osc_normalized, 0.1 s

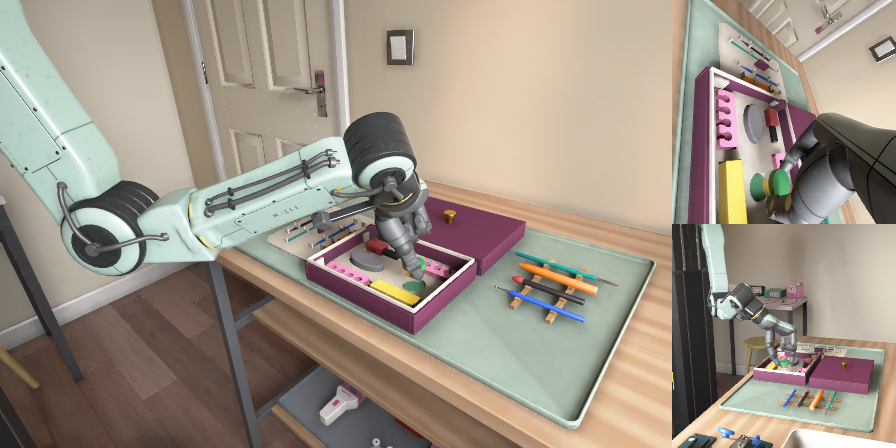R 581 -179 64, 30 -17 -94, 51 86 1, 19, tips 20 29 149, 20 82 150, 8 53 81, -13 50 72. Camera 206 -623 422, 42 79 -45, 86 -50 -7

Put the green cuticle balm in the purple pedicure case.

[0.000, 0.001, -0.021, 0.000, 0.000, 0.000, 0.92, 0.000, 0.000, 0.000, 0.000, 0.000, 0.000, 0.000, 0.000, 0.000, 0.000, 0.000, 0.000]
